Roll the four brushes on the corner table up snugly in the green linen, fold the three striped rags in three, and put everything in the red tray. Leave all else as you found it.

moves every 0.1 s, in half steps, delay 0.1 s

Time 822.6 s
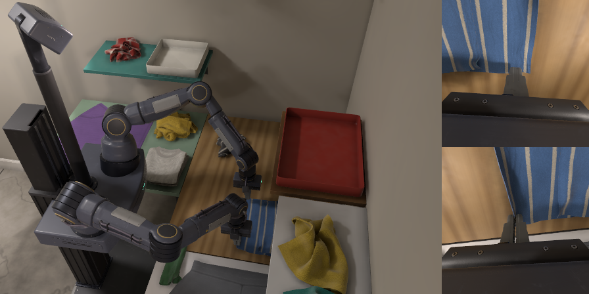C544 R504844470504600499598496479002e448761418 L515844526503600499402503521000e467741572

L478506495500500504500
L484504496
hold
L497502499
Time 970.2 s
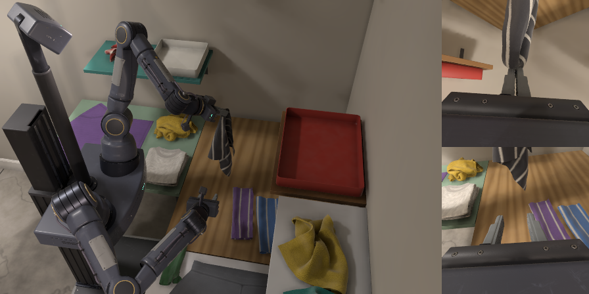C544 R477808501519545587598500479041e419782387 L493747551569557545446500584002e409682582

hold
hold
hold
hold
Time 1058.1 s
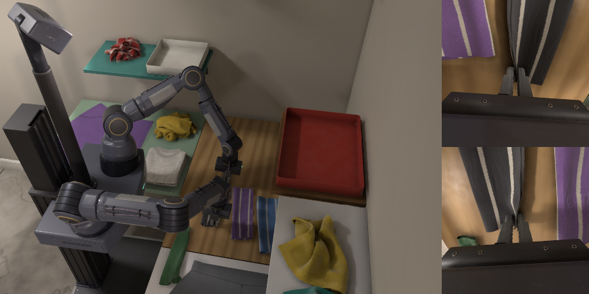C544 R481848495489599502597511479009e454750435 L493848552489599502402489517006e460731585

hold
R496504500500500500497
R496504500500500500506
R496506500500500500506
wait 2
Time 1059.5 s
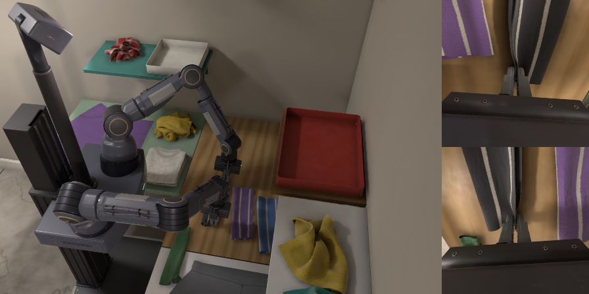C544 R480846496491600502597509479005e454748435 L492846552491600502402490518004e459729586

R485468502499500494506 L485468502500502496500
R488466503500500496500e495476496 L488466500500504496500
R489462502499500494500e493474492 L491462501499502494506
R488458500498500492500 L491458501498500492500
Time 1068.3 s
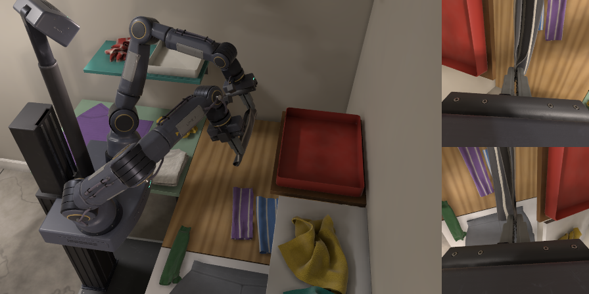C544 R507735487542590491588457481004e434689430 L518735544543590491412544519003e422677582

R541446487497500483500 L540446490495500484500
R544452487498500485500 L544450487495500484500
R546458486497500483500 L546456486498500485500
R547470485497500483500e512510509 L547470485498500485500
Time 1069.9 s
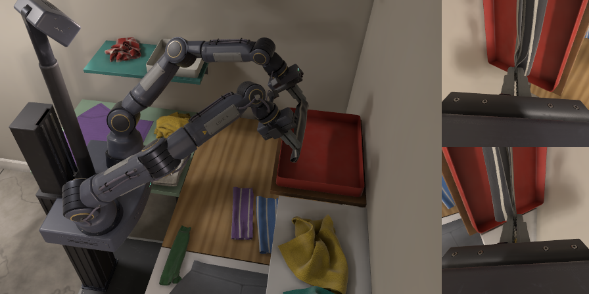C544 R550721477563577487575436484004e448701447 L561721534562577487425564516003e453693570

hold
hold
hold
hold
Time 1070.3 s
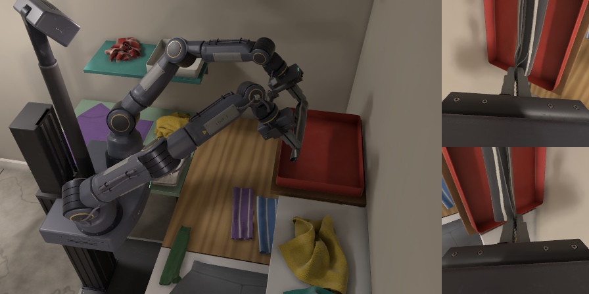C544 R549720477563576487575436484004e448701447 L561720534563577487425564516003e453693571

hold
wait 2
R511504495500500496500 L513502494499500494500
R528508492499498491500 L530506491498500489500
R542512488500498488500 L542512488497500488500
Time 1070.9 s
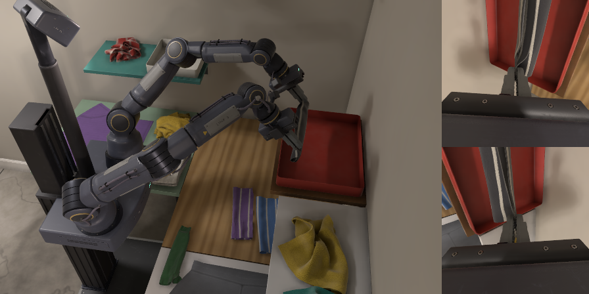C544 R551721477565575487574434485004e448701447 L563721534565575486427566516003e453693570

R546512486501498486500 L547512488497500488500
R547514488501498486500 L547514488497500488500
R548514487499496487500 L547512488499500487500
R545514489499496487500 L545512489499498487500
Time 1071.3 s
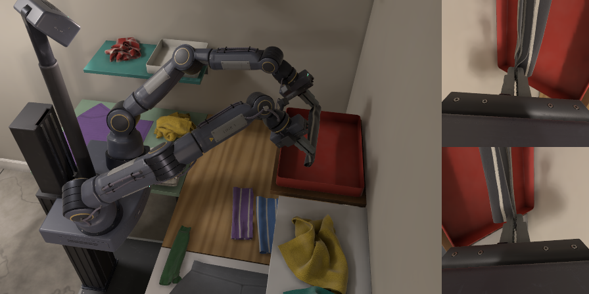C544 R562724475571569488568428486004e451706448 L574724531570569485432572514003e459698567

R540514490500498488500 L540514490497498488500
R535516488501498490500 L536516490498500489500
R530518491502498492500 L533516492498500492500
R527518491500498493500 L530518491499500494500
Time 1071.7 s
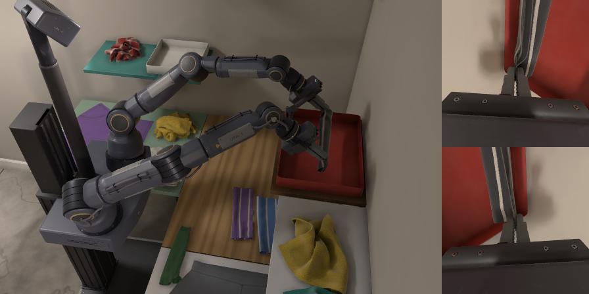C544 R571728473576564490562423487004e455712452 L583728529576563484438577513003e464704563

R525520492500496493500 L527520491499500494500
R524520493500496493500 L524520493500500493500
R522520494500498493500 L522518494499500494500
R517516494502498492500 L519516493499500494500
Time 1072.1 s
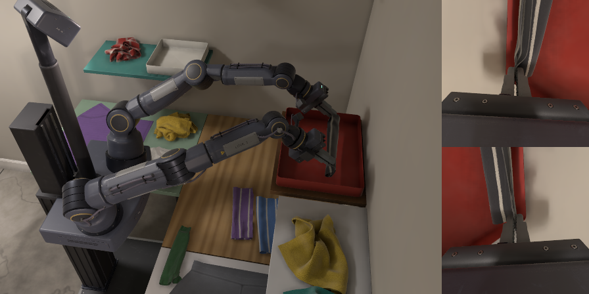C544 R577732471580560492559420488004e457717454 L589732528578560484441580513003e468710560

R514514496 L516514495499500494500
R506508494501498497500 L507506496
hold
hold
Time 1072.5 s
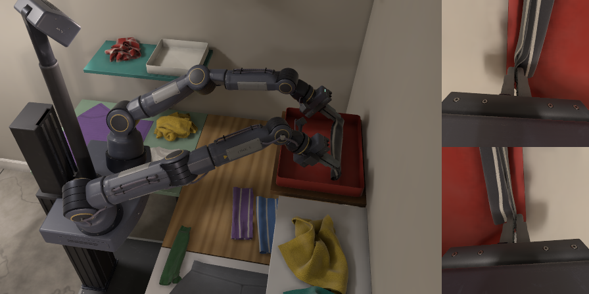C544 R581735471582557493557418488004e459722457 L593735527580558483444582512003e470714558

hold
hold
R495498499
hold
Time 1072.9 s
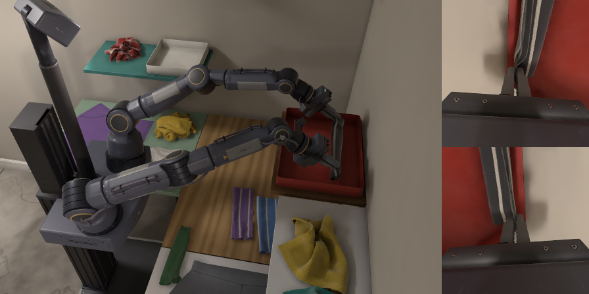C544 R581735471582557493557418488004e459722456 L593735527580558483444582512003e470714558

hold
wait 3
R496506498 L497504499
R498512497 L499510498
R498516497 L499516498
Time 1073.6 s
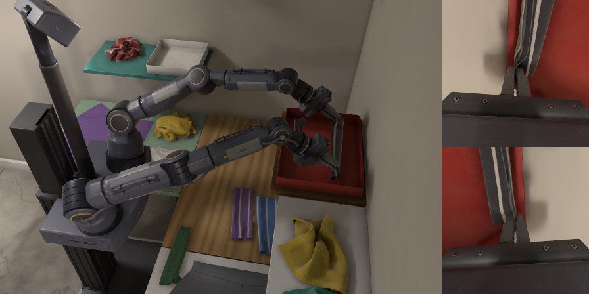C544 R581736471582557493557418488004e459722457 L593735527580558483444582512003e471714558

R498514497 L499516498
R498514497 L499514498
R496514498 L497512499
R493510500 L495508499
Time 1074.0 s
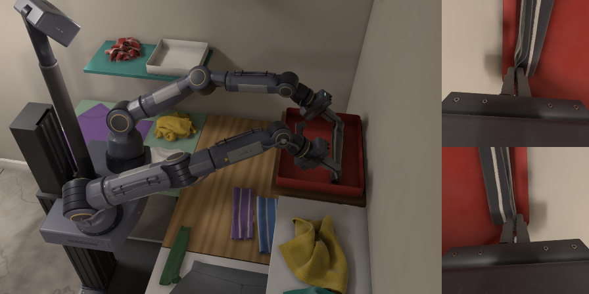C544 R582739470582557493557418488004e459723456 L593739527580558483444582512003e471715558

R488506500501500502500 L490506499501500502500
R484506500502500503500 L484504500500500504500
R479506501503500505500 L480504502500500504500
R479504501501500506500 L480504502500500504500
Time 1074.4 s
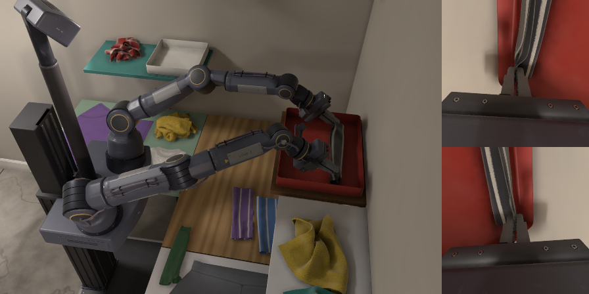C544 R581741471581559494558419488004e459722452 L592741527579559483442581512003e470714560

R478506502e501498483 L480506502503500505500
R479506504501500506500e500500488 L480506502501500506500
R479506501502500508500e500502493 L480506502502500508500
R480508502502500511500 L480508502502500511500
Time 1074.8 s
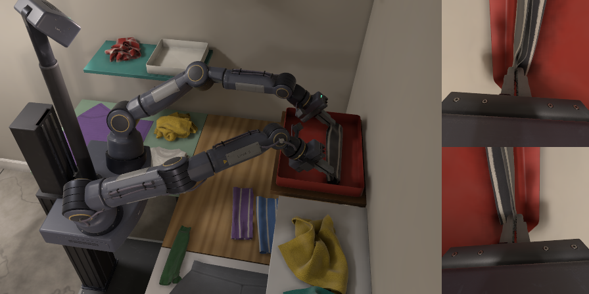C544 R577743471578562494561422487004e458720448 L589743528577562484439578513003e469712562

R482508501501500509500 L484506500502500508500
L488502500500500504500
R492500498
hold
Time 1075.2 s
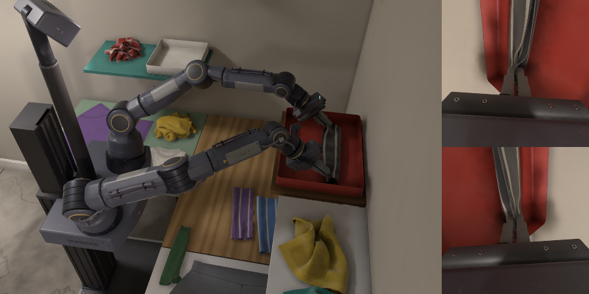C544 R575744472574566495565426486004e458720448 L586744529573567485435575514003e468711562

hold
hold
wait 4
R490500499502500503500 L491502501502500503500
R484504500502500508500 L487504501502500508500
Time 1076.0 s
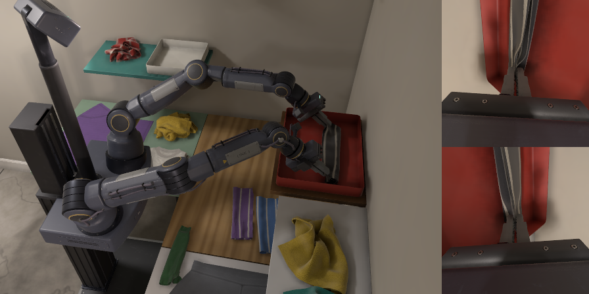C544 R574745472574567495566426486004e458719447 L586744529573567484435574514003e468711562

R482506501503500510500 L482506501503500510500
R483506503502500508500 L482508501503500510500
R485506502502500508500 L485506502502500508500
R486506499501500506500 L487506501501500506500
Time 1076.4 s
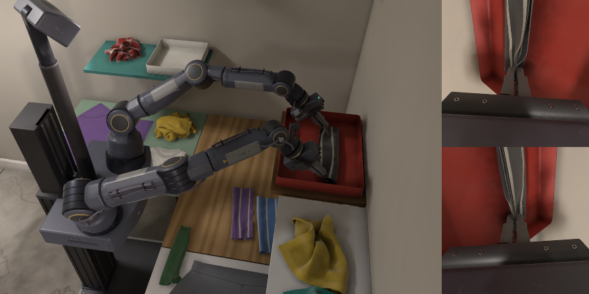C544 R572746472570571496570430485004e458719448 L583746529568572486430569515003e468711562

R488508500501500506500 L487506501501500506500
R489508497501500506500 L487506501501500506500
R488506500501500506500 L489504502501500509500
R490504499501500506500 L491504501
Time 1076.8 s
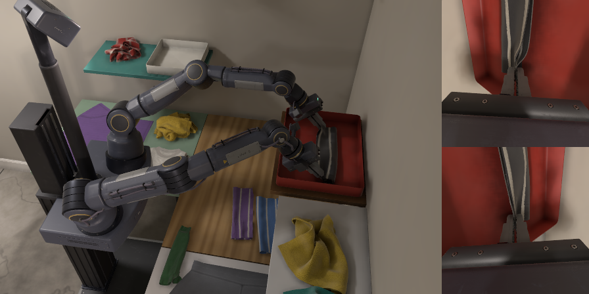C544 R570748473566575497573434484004e458720448 L581748530564575486426566516003e468711562

R493502500500500504500 L495502499502500503500
hold
hold
hold
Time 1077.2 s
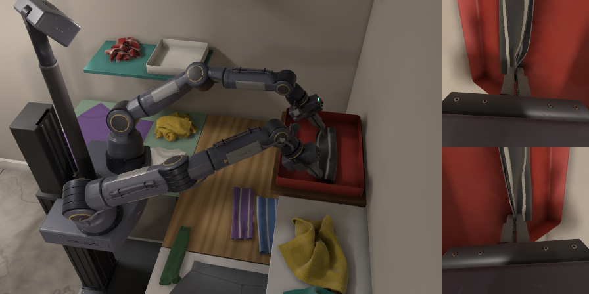C544 R570748473565576497575436484004e459720450 L581748530562577487425564516003e469712560

hold
R490500499502500503500 L491500501500500504500
R484500500501500506500 L485500502501500509500
R480498502501500509500 L482498501501500509500
R480498502501500509500 L482496501502500508500
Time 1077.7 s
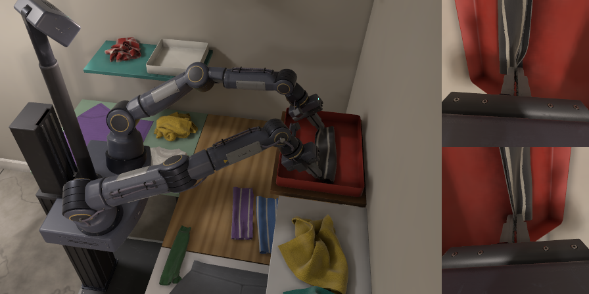C544 R569748473563578498576438484004e459720450 L580748530560579487423561516003e469712560

R482500501501500506500 L482498501502500508500
R484500500501500506500 L484500500502500508500
R486500499501500506500 L487500501501500506500
R487502501 L488500503501500506500
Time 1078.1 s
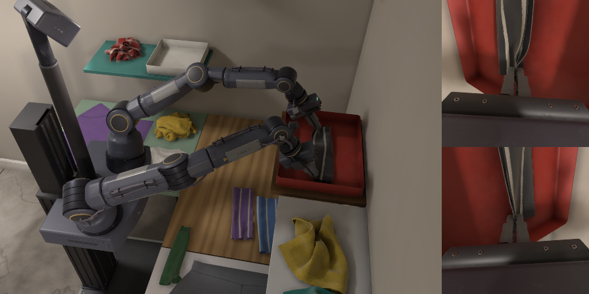C544 R566748474558581498580442483004e459720452 L577748530555582488419557517003e469712559

R487502501500500504500 L489502502501500506500
R487500498501500506500 L490502499501500506500
L493500500
L493498500
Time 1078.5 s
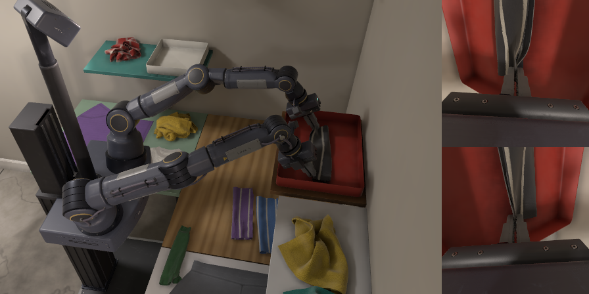C544 R564749474555583499582445483004e459720454 L576749531552585489417553518003e470713557

hold
hold
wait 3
R493500497
hold
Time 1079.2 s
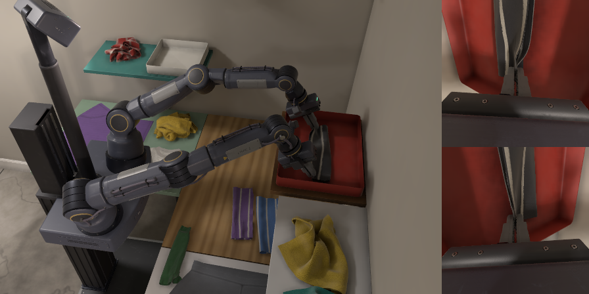C544 R564749474555584499582446483004e459721454 L575749531551585489417552518003e470712557

hold
hold
R493496500 L496492500
R492494498 L495484499501500497500
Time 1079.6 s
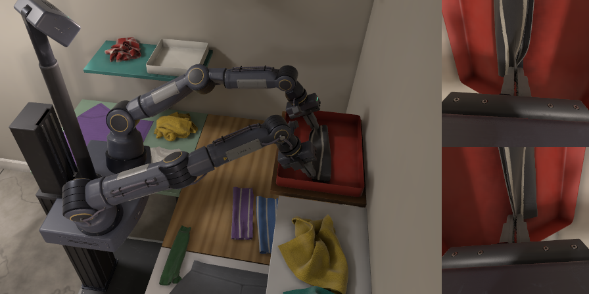C544 R564749474555584499582446483004e459720454 L575749531551585489417552518003e470712557

R492492498 L495482499500500496500
R492494498 L496484500
R491496501 L493490500
R490498499 L488496500
